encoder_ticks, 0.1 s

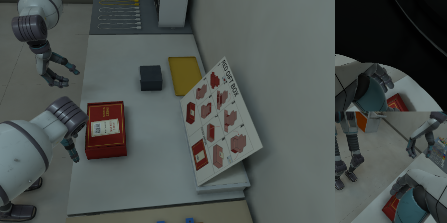R joints 116 62 -103 114 111 -66 -62, 563 -228 203, 5 -16 -98, -29 94 -17, 87, tips 21 4 153, 30 112 155, 6 112 155. L joints 98 43 -83 135 74 -96 -88, 519 100 217, 69 3 -72, 72 2 69, 49, tips 21 -23 153, 30 -93 154, 6 -93 154. Torso joints 491. Base. Camera 768 -699 953, 14 62 -77, 99 -13 8
3363,2754,871,3351,3316,1302,1346,87,21,4,153,30,112,155,6,112,155,3159,2542,1104,3581,2895,958,1043,49,21,-23,153,30,-93,154,6,-93,154,491,0,0,2048

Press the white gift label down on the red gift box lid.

3395,2815,872,3372,3340,1258,1319,87,21,5,153,30,112,155,6,112,155,3163,2541,1106,3583,2897,955,1045,49,21,-23,153,30,-93,154,6,-93,154,489,0,0,2048
